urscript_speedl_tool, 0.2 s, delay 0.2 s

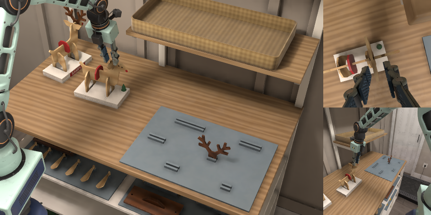R -187 1041 1444, 10 97 24, 91 1 -42, 28. Base. Camera 2085, 0 67 75, 100 0 0

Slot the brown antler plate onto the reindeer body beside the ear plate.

speedl(in_tool([-0.026, 0.259, -0.111, -0.21, 0.01, 0.76]), a=5)
rq_move(203)
set_base([0.000, 0.000, 0.00])
